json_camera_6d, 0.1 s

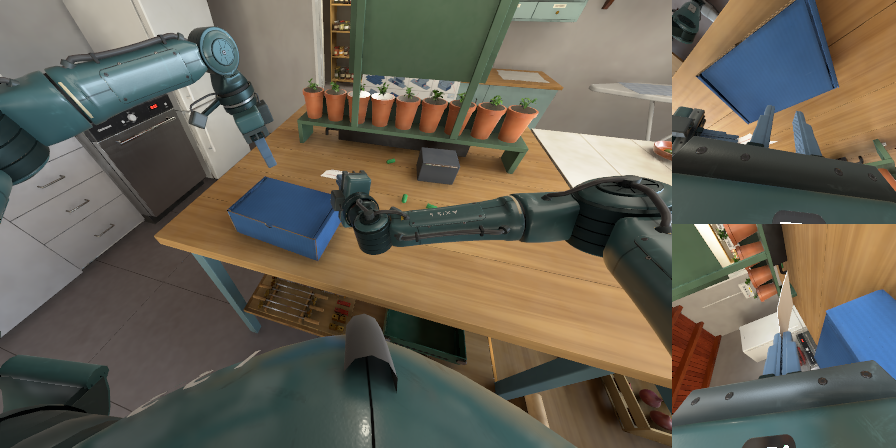R 13 -106 548, -24 -57 78, -7 81 58, 0. L -158 -155 530, 20 61 77, -42 -66 63, 27. Base. Head 6 46. Camera 473, 0 -70 -72
{"right": {"position": [0.013, -0.106, 0.548], "rotation": [0.967, -0.085, 0.238, -0.070, 0.815, 0.576], "gripper": 0.000}, "left": {"position": [-0.158, -0.155, 0.530], "rotation": [-0.887, 0.446, -0.120, -0.416, -0.656, 0.629], "gripper": 0.027}, "base": [0.000, 0.000, 0.000], "head": [0.105, 0.802]}

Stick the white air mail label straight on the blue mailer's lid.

{"right": {"position": [-0.033, -0.092, 0.532], "rotation": [0.970, -0.061, 0.235, -0.082, 0.828, 0.555], "gripper": 0.004}, "left": {"position": [-0.169, -0.163, 0.535], "rotation": [-0.894, 0.435, -0.109, -0.400, -0.662, 0.634], "gripper": 0.027}, "base": [0.000, 0.000, 0.000], "head": [0.105, 0.801]}
